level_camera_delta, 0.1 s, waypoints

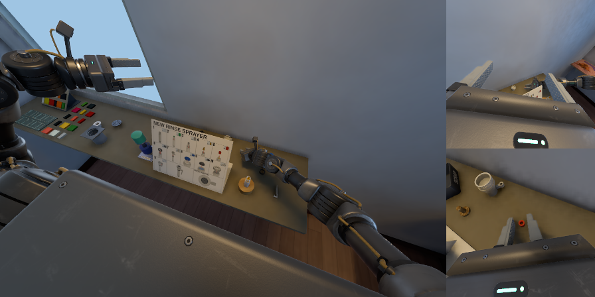R 127 730 510, -27 66 70, 94 1 35, 26. L -236 221 434, 80 25 55, 56 2 -83, 110. Camera 1602, 0 81 58, 100 0 0

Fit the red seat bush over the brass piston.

R501503500500500499500 L501500500500500500500
